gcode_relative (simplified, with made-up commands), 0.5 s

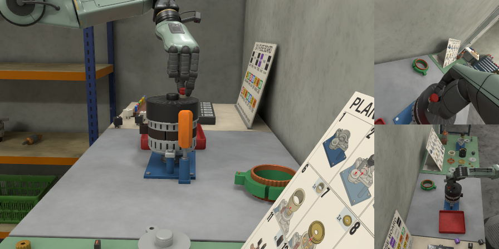R 639 -170 196, 1 0 -100, -13 -99 0, 15, tips 20 32 149, 20 80 150, 8 52 89, -13 48 79. Base. Camera 238 -950 323, 45 86 -25, 89 -46 2

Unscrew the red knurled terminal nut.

G91 G1 X0.0 Y-0.5 Z0.4 A-0.3 B0.2 C-13.1 S7.8
M100 (thumb) -0.1 5.3 -0.7
M100 (index) 0.4 -3.2 -0.2
